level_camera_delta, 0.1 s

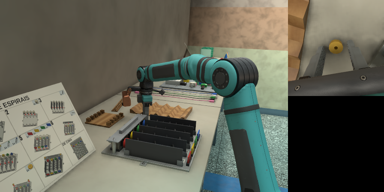R 19 474 1278, 0 100 0, 16 0 -99, 43. Base. Camera 1348, 1 27 96, 100 -2 0

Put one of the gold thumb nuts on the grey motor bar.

R500509500500500500500 B500500500
